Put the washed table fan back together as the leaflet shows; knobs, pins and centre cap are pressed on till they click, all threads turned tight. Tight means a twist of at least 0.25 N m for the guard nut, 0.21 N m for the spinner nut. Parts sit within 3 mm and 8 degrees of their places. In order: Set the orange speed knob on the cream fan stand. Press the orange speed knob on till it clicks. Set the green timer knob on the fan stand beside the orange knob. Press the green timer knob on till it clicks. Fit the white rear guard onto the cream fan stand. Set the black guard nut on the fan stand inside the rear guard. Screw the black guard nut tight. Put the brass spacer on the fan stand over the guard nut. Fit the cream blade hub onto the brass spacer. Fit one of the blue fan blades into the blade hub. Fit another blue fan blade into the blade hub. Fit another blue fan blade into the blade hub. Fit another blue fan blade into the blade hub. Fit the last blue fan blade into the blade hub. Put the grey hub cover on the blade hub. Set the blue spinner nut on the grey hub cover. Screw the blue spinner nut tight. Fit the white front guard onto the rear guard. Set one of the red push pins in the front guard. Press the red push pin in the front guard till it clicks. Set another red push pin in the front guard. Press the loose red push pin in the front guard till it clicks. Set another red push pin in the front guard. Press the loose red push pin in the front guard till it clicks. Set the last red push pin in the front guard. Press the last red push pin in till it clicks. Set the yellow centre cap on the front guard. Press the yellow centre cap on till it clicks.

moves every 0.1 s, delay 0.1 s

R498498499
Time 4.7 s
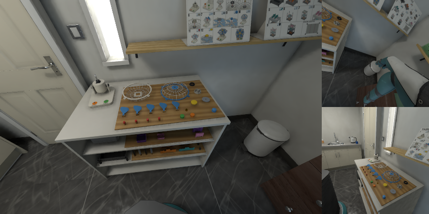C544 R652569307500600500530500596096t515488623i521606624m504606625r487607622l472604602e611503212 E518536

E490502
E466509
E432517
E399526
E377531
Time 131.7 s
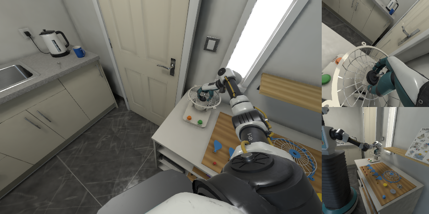C549 R580644400500600500413500549047t515516625i524578626m507577625r490540566l479539559e585592313 E474547

R499498497
Rt500505500i500495500m500496501
hold
Rt500505500i500494500m500495500
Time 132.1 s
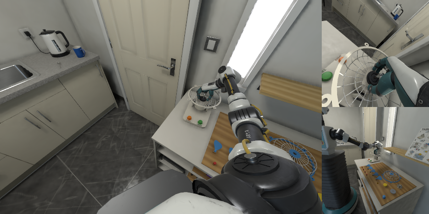C549 R580643400500600500411500546040t515519625i524574626m507575626r490540566l479539559e584591314 E474547

Rt500505500i500494500m500494500
Rt500505500i500494500m500499500
Rt500502499i500498499m500498499
Rt500509498i499497499m499495498r500500499l500500499
Rt501515496i499493498m499492497r500500497l500500497
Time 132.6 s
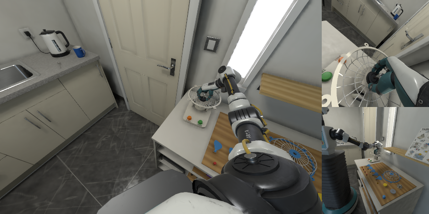C549 R580643400500600500412500547036t515522624i524571625m507574625r490540566l479539559e585591314 E474547

Rt501517496i498491498m499491497
R500499498m500490497r500500497
R500499498500505499500i499491498r500500497l501501498
R501499498500518499500l501501498
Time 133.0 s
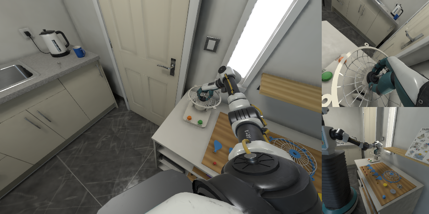C549 R580644400500600500412500548034t515523624i524570625m506574625r490540562l479540556e585592313 E474547

R501499498500531499500r500500497l501501498
R500500498500539500500r500500497l500500498
R500500498500542500500
R500500498500543500500r500501497l500500498
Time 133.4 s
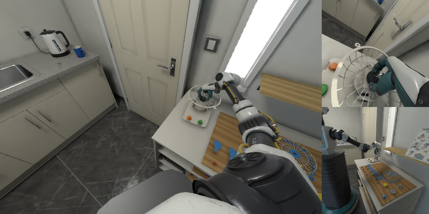C548 R580644400500600500440500580034t515523624i525570625m507574625r490540559l479540553e596595302 E474547

R500499498500544499500
R500499498500545499500
R500499498500547500500i498491498r499501499l500501499
R500500497500550500500
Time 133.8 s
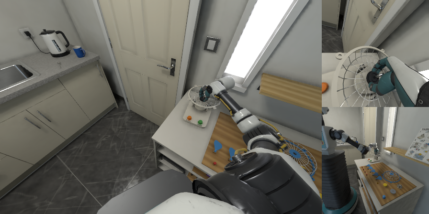C549 R580644400500600500485500599034t515523624i525570625m507574625r491541557l479541552e597599297 E474547

R501500497500556500500
R501500497499562499500r500502499
R501500497499565500500
R501499497499565500500
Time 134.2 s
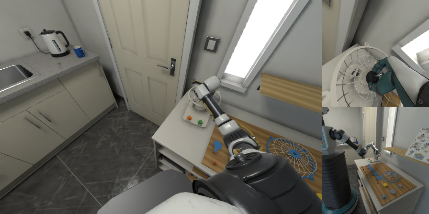C549 R581644400499600500562500579034t517523624i524571625m507573625r490543556l478542551e577612301 E474547

R501500496499565500500
R501499496499561499500
R500499495499553499500t497517496
R500499495499545499500
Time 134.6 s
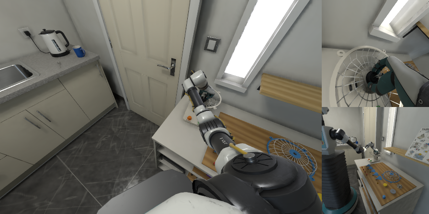C549 R581644400499600501599500514034t518522624i524570625m507572625r490543556l478542551e556607315 E474547

R500499495499537500500
R500499495499524500500
R500499495499511500500
hold
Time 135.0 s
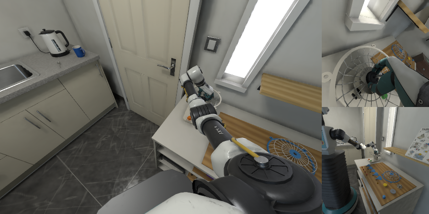C549 R581644400500600501598500480034t517522624i524570625m507572625r490543556l478542551e548597323 E474547

Rt496518495m500492498
Rt496517496i499492498m500493498
Rt498508498i499496499m500497499
Rt501500500i500501500m500501500
Rt500498500i500503500m500503500
R499498496t500496500i500504500m500505500
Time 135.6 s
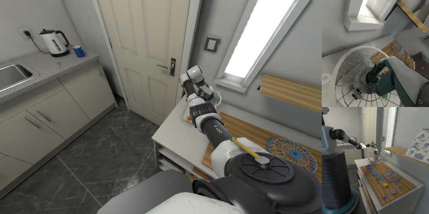C549 R581644400500600500598500479036t518520624i525571625m507572625r490543556l478542551e548596323 E474547

Rt498496500i499506500r500498502l500499501
Rt497497500r500499504l500499503
R499498499r500498507l501497504
Rt499500500l501499505
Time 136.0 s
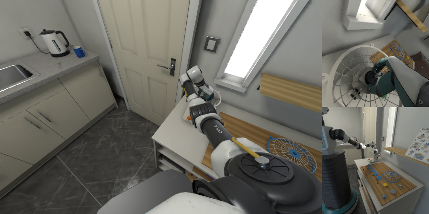C549 R581644400500600500598500479046t516516625i524577625m507577625r490542558l478540553e548596324 E474547

Rr500500504
Rr500500502l500500503
R500497498500492500500r500500502
R499497498500478500500l500500502
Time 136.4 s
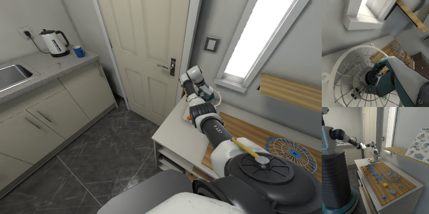C549 R581644400500600500598500480046t516516625i524577625m507577625r490541564l479539558e548597323 E474547

R500498498500467500500r500500502
R500498498500459500500r500499501
R500498498500450500500r500499501
R499498499500442500500
